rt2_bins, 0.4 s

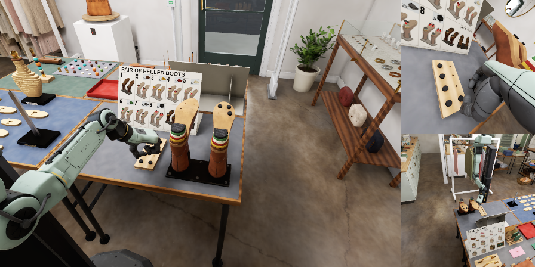R 78 462 68, 0 0 -100, 59 81 0, 9, tips 22 36 129, 23 77 131, 7 52 90, -13 49 80. Base. Camera 500 -42 714, -27 71 -65, 93 36 1

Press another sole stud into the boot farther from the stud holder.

0 131 129 116 128 128 128 235 128 128 128 128 128 128 128 128 128 128 128 128 128 128 128
